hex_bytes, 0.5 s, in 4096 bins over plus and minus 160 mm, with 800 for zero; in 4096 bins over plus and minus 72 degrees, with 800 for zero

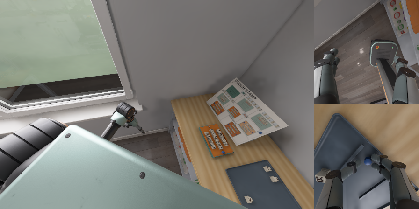R 708 781 -293, 0 100 0, -57 0 -82, 23, tips 0 -21 145, 12 19 147, -12 19 146. L -163 690 290, 0 100 0, 92 0 -39, 126, tips 0 75 145, 12 -74 147, -12 -74 147. Base. Camera 804, 0 81 58, 100 0 0

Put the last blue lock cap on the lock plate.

7FD800809800800800E2E8008278008007BF7F48007D2801800800800800800800000800800800800800800800800800800800800
